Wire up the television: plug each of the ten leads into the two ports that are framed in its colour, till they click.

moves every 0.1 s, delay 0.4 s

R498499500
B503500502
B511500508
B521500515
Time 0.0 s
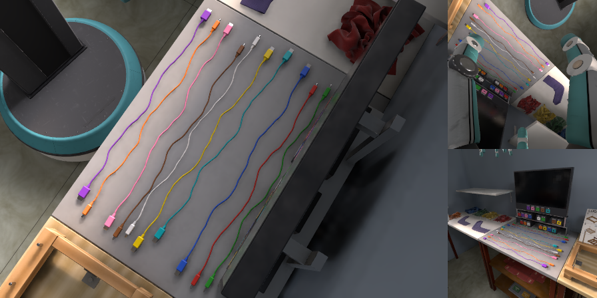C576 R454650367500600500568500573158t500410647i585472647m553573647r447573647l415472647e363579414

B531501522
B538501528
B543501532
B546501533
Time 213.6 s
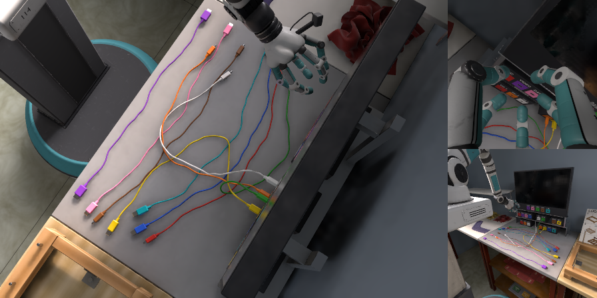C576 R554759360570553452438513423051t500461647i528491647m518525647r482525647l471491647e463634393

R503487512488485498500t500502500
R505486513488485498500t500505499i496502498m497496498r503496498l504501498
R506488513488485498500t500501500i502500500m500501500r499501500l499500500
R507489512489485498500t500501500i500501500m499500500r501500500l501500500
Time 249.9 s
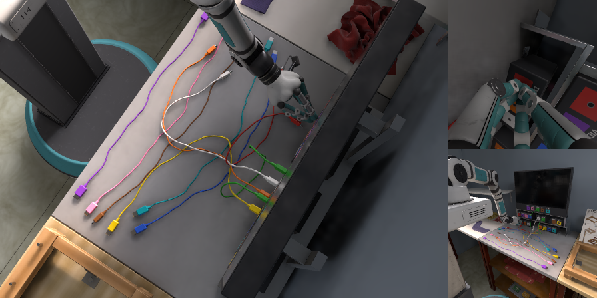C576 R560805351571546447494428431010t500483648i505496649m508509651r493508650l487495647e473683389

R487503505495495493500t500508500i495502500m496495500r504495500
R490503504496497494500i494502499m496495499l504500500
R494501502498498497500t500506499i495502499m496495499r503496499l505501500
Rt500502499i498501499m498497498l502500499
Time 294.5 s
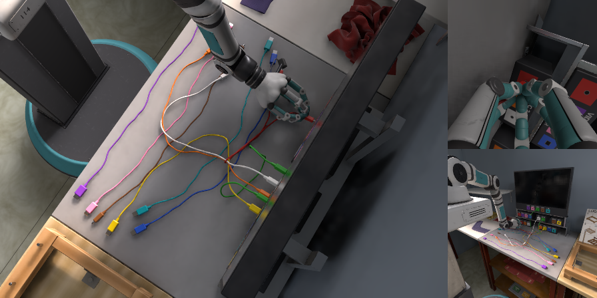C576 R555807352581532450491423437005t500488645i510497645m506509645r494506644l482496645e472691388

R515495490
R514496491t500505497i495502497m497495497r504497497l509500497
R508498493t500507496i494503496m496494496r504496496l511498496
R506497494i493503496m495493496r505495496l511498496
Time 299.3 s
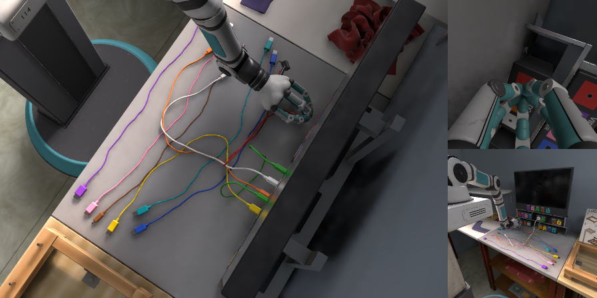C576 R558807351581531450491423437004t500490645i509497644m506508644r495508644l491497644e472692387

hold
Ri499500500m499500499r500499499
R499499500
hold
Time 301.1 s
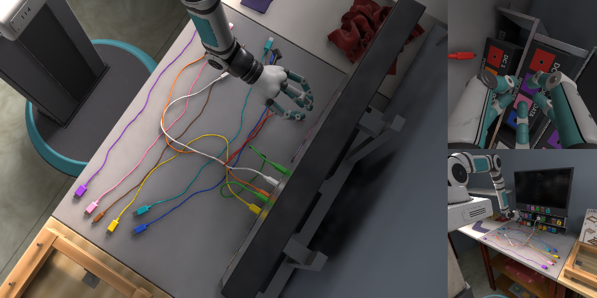C576 R548783349581545462508428431031t500476647i522492646m514519646r486519646l477493647e469654378

R469483500503491512500
R470494500503491511500
R472505500503491511500
R473509499502491511500
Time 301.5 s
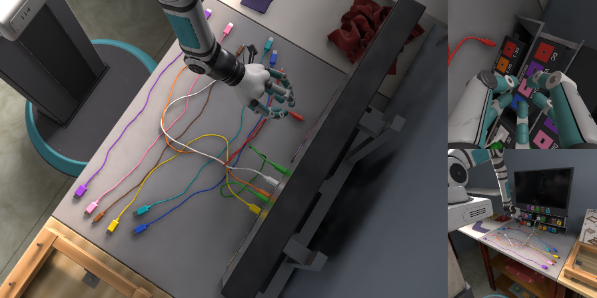C576 R535775349577560477530435430031t500476647i522492646m514519646r486519646l477493647e460637371

R473507500501492510500
R478501501501493508500
R484496501501495506500
R490496500501497504500
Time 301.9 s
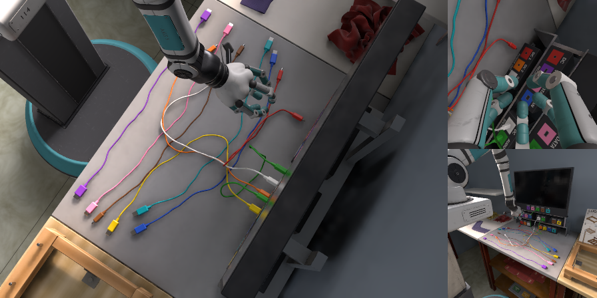C576 R522774350567573490550445433031t500476647i522492646m514519646r486519646l477493647e454630367

hold
R499499499500500500500
hold
hold
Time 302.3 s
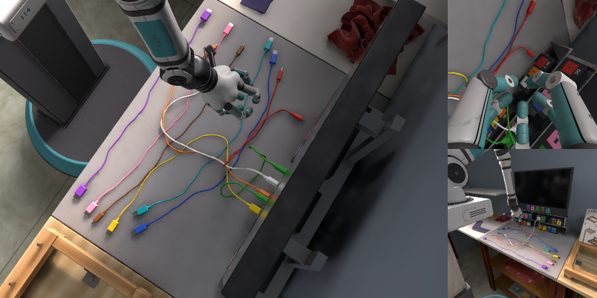C576 R514775350560580496561452438031t500476647i522492646m514519646r486519646l477493647e451626365

R500499501500501500500i501500500m501501500r499501500l499500500
R508500502500504500500t500497500i503499500m502502500r498503500l497499500
R517500504500508499500r498502500
R523501507500512499500t500498500
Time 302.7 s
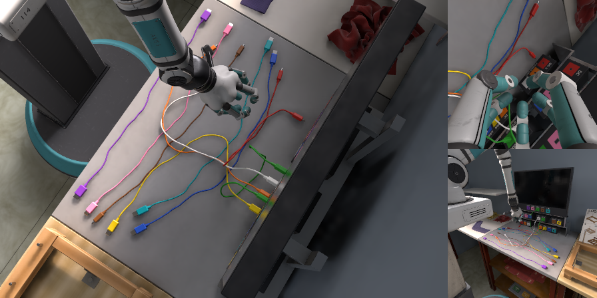C576 R513775350559581497562452438031t500476647i522492646m514519646r486519646l477493647e451626365

R526503509499515499500i501500500
R527508512499517499500
R528513512500518499500
R533517507500517499500
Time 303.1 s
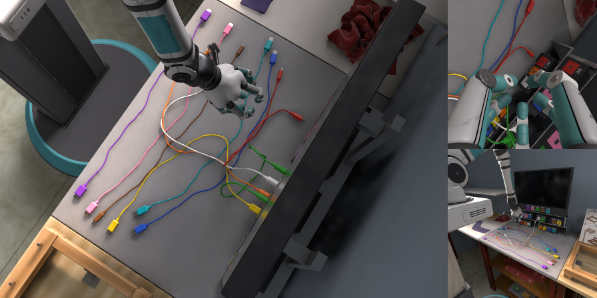C576 R519775351559580492556452433036t500473647i525492646m515521646r485521646l475492647e454628370

R536521502499515498500
R527527500499510499500
R514532499500506499500
R505529498
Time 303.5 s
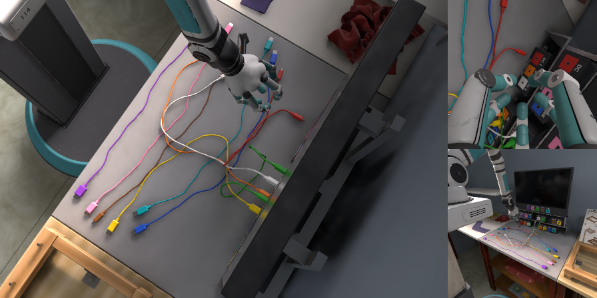C576 R531780356556580477537451421037t500473647i525492646m516521646r484521646l474492647e462636380

R501523498500501500500
R500513499500501500500
hold
hold
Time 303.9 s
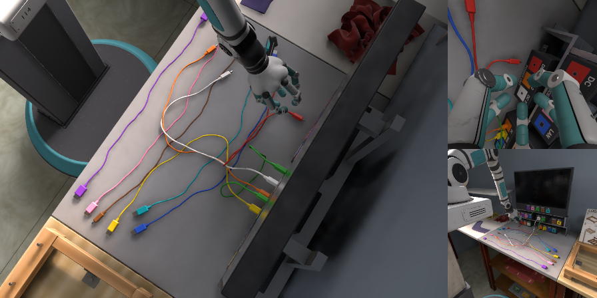C576 R542793356553579469526450417037t500473647i525492646m516521646r484521646l474492647e469651382

hold
R505508497
R511516495
R513519495
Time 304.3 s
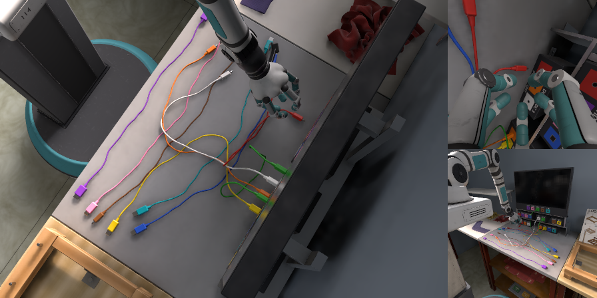C576 R543798355553579469525450417037t500473647i525492646m516521646r484521646l474492647e470654382

R513515495
R511512495
R510510495
R509508495
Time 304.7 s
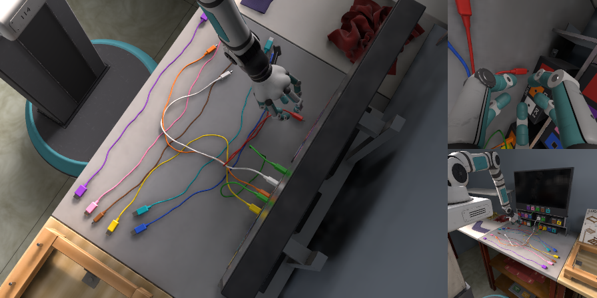C576 R546803354553579469525450417037t500473647i525492646m516521646r484521646l474492647e471662382

R507505495t500502500i499500500m499499500r501499500l502500500
R503503497t500505500i496501500m497497500r503496500l505501500
R501502499
R499503500t500505500i496502500m497496500r503496500l505502500
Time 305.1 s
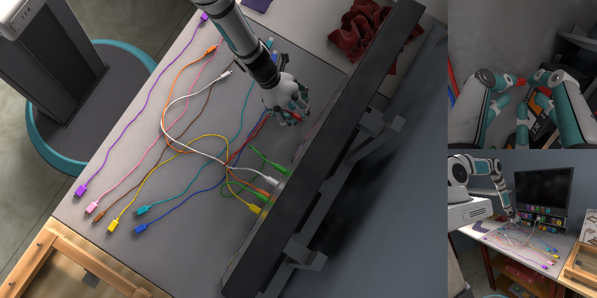C576 R551808352553579469525450417037t500473647i525492646m516521646r484521646l474492647e472669381

Rt500505500i496502500m498496500r503496500l501500500
R499500500t500499500i496502500m498496500r503496500
R499500500i495501500m497496500r503496500
Ri495501500m497496500r503496500
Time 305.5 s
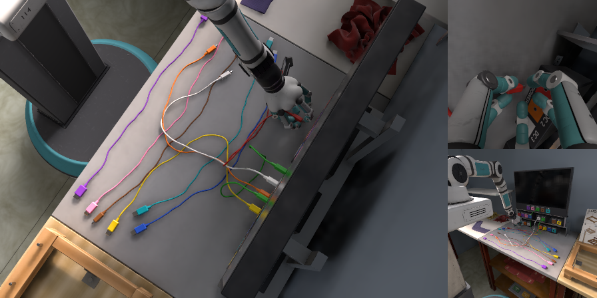C576 R553810351553579469525450417029t500478647i522493646m513519646r487518647l478493647e472671381

Ri495501500m497496500r503496500
Ri495502500m497496500r503496500
Ri495502500m497496500r503496500
Rt500501500i497501498m498498498r502498498l503500499
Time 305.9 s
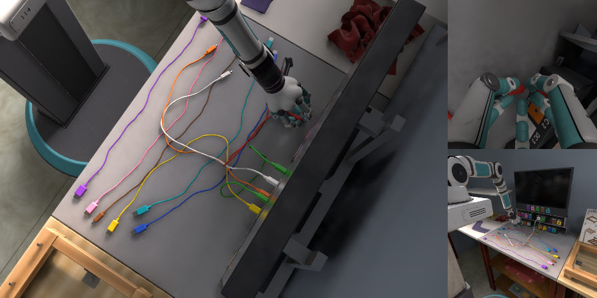C576 R553811351553579469525450417021t500479646i517494647m511514647r490514647l479494647e472672381

Rt500505498i493502495m496494495r505494495l509502496
Rt500508496i489504492m493490492r508490492l514503493
Ri491504494m494492494l512502494
Rt500505498i495504497m496495496r505495496l509500496
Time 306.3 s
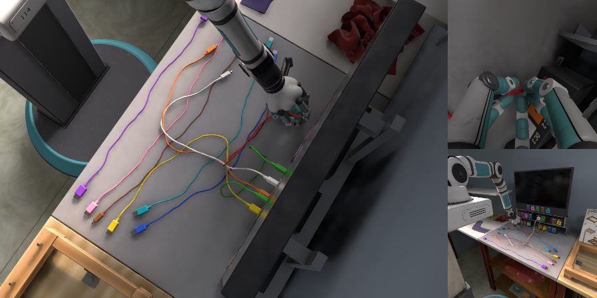C576 R553811351553579469525450417014t500479646i512496647m508510647r493509647l479494647e472672381

Rl508499497
R498497500t500506497i494505496m494493495r506494495l511499495
R496490501t500511494i488507491m490488490r510489490l517502490
R494480502i487507491m490487490l518502490
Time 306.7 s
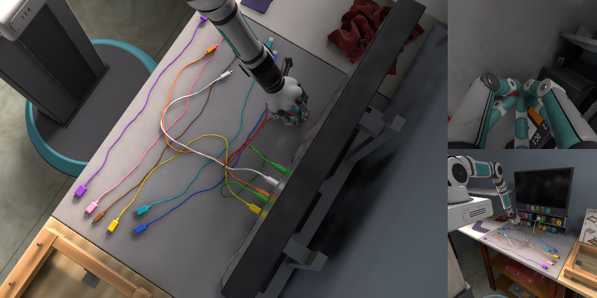C576 R553811351553579469525450417007t500482645i507495643m506507644r494505644l482498645e472672381

R492471504500500499500t500511494i487507491r511488489
R490464506t500511494m490488490
R487458507499501499500t500512493i488508490m489487488r512488488l518501489
R482456510498501498500m489487489
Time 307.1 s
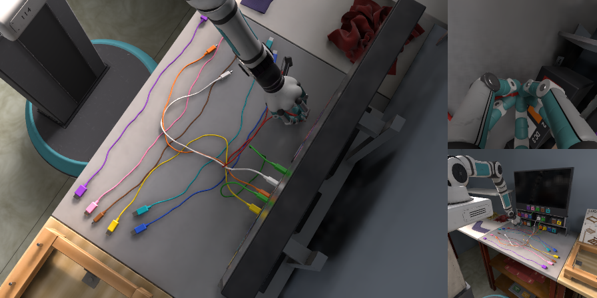C576 R553808352553579469525450417006t500483645i506495643m505506643r494504644l483498644e472667381

R471471518497502495500t500514492i486509488m487485486r513486486l521502487
R463489525496504492500t500516490i484509486m486483484r514484484l523502485
R467499523494506489500t500517490i483510485m485482483r515483483l524502484
R479502516492506486500
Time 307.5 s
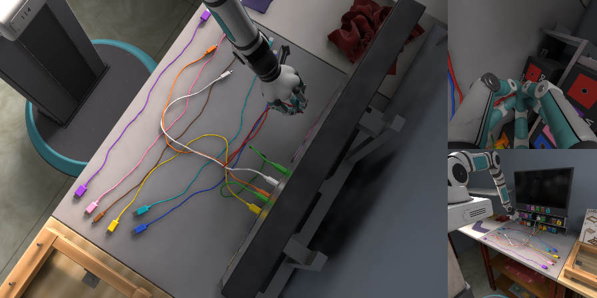C576 R548792355554578467523449417005t500483645i503495642m506506643r495504643l484499644e469650384

R496507506491506486500
R510512497491506487500
R516525491493505490500t500512493i490507492m489488489r511488489l517500490
R517537489496503494500t500513493i488508491m488486488r512487488l519501489
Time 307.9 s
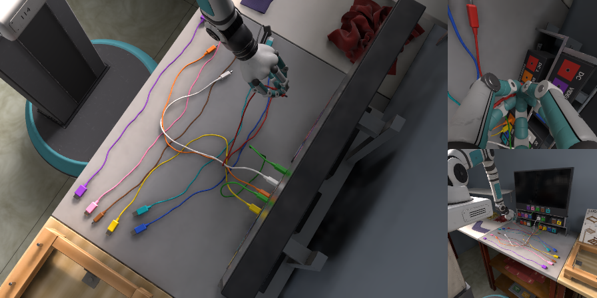C576 R535787363562567459511441420004t500483645i503495641m505505643r495504643l485500644e469648393

R520534487498501497500t500515491i486509488m487484485r513485485l522502486
R522523485t500517489i483510485m485482482r515483482l524502484
R520513486500500499500
R514508490
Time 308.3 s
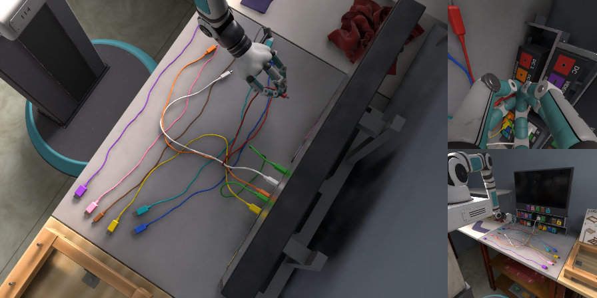C576 R540795362568551447494432427005t500483645i502495641m506505644r495504643l484499644e473667395

R507504495500500500500t500517490l524502484
Rt500512494i490507492m489488489r511488489l517500490
Rt500511494i491507493m490488490r510489490l516500491
hold
